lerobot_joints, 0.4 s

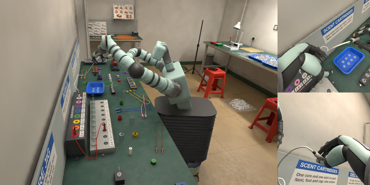R joints 125 52 -77 109 37 -99 145, 679 -13 333, 88 28 -38, 46 -29 84, 6, tips 13 30 104, 20 48 105, 5 49 105. L joints 140 60 -81 69 135 -91 80, 664 103 328, -12 -42 -90, -99 1 13, 30, tips 13 -18 104, 20 -61 105, 5 -61 105. Torso joints 69. Base. Camera 325 1381 747, 3 -89 -45, -100 -6 5
{"right_j1.pos": 125.2, "right_j2.pos": 52.2, "right_j3.pos": -76.7, "right_j4.pos": 108.9, "right_j5.pos": 37.5, "right_j6.pos": -98.6, "right_j7.pos": 145.2, "right_grip.pos": 8, "right_thumb_x.pos": 12.8, "right_thumb_y.pos": 29.6, "right_thumb_z.pos": 103.7, "right_index_x.pos": 20.1, "right_index_y.pos": 48.0, "right_index_z.pos": 105.4, "right_middle_x.pos": 5.1, "right_middle_y.pos": 48.6, "right_middle_z.pos": 105.2, "left_j1.pos": 140.2, "left_j2.pos": 60.1, "left_j3.pos": -80.5, "left_j4.pos": 69.0, "left_j5.pos": 135.1, "left_j6.pos": -90.8, "left_j7.pos": 79.7, "left_grip.pos": 37, "left_thumb_x.pos": 12.9, "left_thumb_y.pos": -18.3, "left_thumb_z.pos": 104.2, "left_index_x.pos": 20.0, "left_index_y.pos": -60.7, "left_index_z.pos": 105.3, "left_middle_x.pos": 5.3, "left_middle_y.pos": -60.8, "left_middle_z.pos": 105.1, "t1.pos": 68.6, "forward.pos": 0.0, "left.pos": 0.0, "turn_left.pos": 0.0}

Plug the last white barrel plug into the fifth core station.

{"right_j1.pos": 123.7, "right_j2.pos": 48.8, "right_j3.pos": -74.1, "right_j4.pos": 116.1, "right_j5.pos": 43.2, "right_j6.pos": -112.6, "right_j7.pos": 150.7, "right_grip.pos": 0, "right_thumb_x.pos": 14.9, "right_thumb_y.pos": 43.7, "right_thumb_z.pos": 98.5, "right_index_x.pos": 18.7, "right_index_y.pos": 41.0, "right_index_z.pos": 102.7, "right_middle_x.pos": 4.8, "right_middle_y.pos": 41.3, "right_middle_z.pos": 101.8, "left_j1.pos": 146.5, "left_j2.pos": 57.3, "left_j3.pos": -85.7, "left_j4.pos": 70.4, "left_j5.pos": 140.8, "left_j6.pos": -91.9, "left_j7.pos": 107.3, "left_grip.pos": 37, "left_thumb_x.pos": 13.0, "left_thumb_y.pos": -18.9, "left_thumb_z.pos": 104.2, "left_index_x.pos": 20.0, "left_index_y.pos": -60.8, "left_index_z.pos": 105.3, "left_middle_x.pos": 5.3, "left_middle_y.pos": -60.8, "left_middle_z.pos": 105.0, "t1.pos": 70.1, "forward.pos": 0.0, "left.pos": 0.0, "turn_left.pos": 0.0}
